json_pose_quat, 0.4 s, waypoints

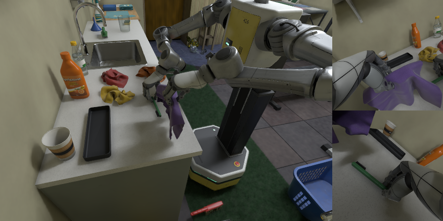R 575 24 935, -1 5 -100, 98 20 0, 8, tips 16 35 134, 25 61 136, 6 58 135, -12 55 132. L 548 261 1110, 25 -24 -94, -97 1 -25, 19, tips 14 -25 136, 25 -61 136, 6 -61 135, -12 -61 132. Base. Camera 727 755 1505, -23 -72 -66, -96 28 3
{"right": {"position": [0.575, 0.024, 0.935], "rotation": [0.019, -0.633, -0.773, -0.018], "gripper": 0.008, "thumb": [0.016, 0.035, 0.134], "index": [0.025, 0.061, 0.136], "middle": [0.006, 0.058, 0.135], "ring": [-0.012, 0.055, 0.132]}, "left": {"position": [0.548, 0.261, 1.110], "rotation": [0.004, -0.683, 0.709, -0.175], "gripper": 0.019, "thumb": [0.014, -0.025, 0.136], "index": [0.025, -0.061, 0.136], "middle": [0.006, -0.061, 0.135], "ring": [-0.012, -0.061, 0.132]}, "base": [0.000, 0.000, 0.000]}

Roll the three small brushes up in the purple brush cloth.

{"right": {"position": [0.569, -0.023, 0.934], "rotation": [0.014, -0.652, -0.758, -0.013], "gripper": 0.000, "thumb": [0.015, 0.044, 0.132], "index": [0.024, 0.056, 0.134], "middle": [0.007, 0.056, 0.134], "ring": [-0.012, 0.054, 0.131]}, "left": {"position": [0.533, 0.238, 1.102], "rotation": [0.008, -0.674, 0.716, -0.183], "gripper": 0.005, "thumb": [0.017, -0.046, 0.131], "index": [0.023, -0.050, 0.133], "middle": [0.006, -0.058, 0.133], "ring": [-0.012, -0.058, 0.131]}}
